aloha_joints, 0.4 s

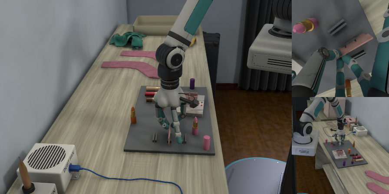R joints -56 44 102 0 35 35, 357 448 836, 0 0 -100, 94 35 0, 7, tips 0 -11 146, 113 -36 129, 7 9 148, -7 9 147, -113 -37 129. Torso joints 704. Camera 0 1263 1435, 42 -77 -48, -89 -46 -3
[-0.983, 0.762, 1.773, 0.003, 0.603, 0.620, 0.04, 0.000, -0.011, 0.146, 0.113, -0.036, 0.129, 0.007, 0.009, 0.148, -0.007, 0.009, 0.147, -0.113, -0.037, 0.129, 0.704]

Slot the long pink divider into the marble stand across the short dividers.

[-0.984, 0.766, 1.772, 0.003, 0.600, 0.621, 0.00, 0.000, -0.002, 0.143, 0.112, -0.036, 0.130, 0.001, 0.001, 0.143, -0.001, 0.001, 0.144, -0.112, -0.036, 0.130, 0.704]
